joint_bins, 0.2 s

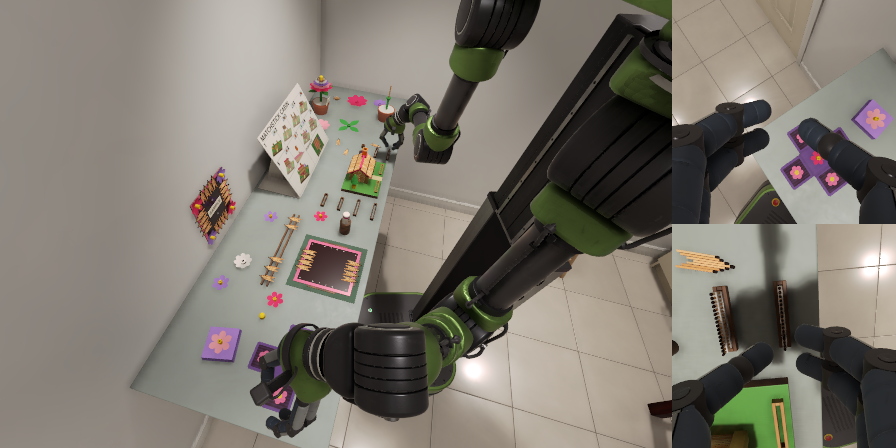R joints 96 4 81 39 -73 90, 97 -669 77, -5 -13 -99, -96 28 2, 15, tips 0 -16 145, 12 16 146, -12 16 146. L joints 33 5 136 40 -104 104, 482 398 421, 43 30 -85, 57 -82 0, 20, tips 0 19 145, 12 -18 147, -12 -18 147. Torso joints 816. Base. Camera 418 459 935, -5 -61 -79, -100 2 5

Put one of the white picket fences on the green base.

128 128 128 128 128 129 34 128 128 128 128 128 128 128 128 128 128 128 128 128 128 128 40 128 128 128 128 128 128 128 128 128 128 128 128 128
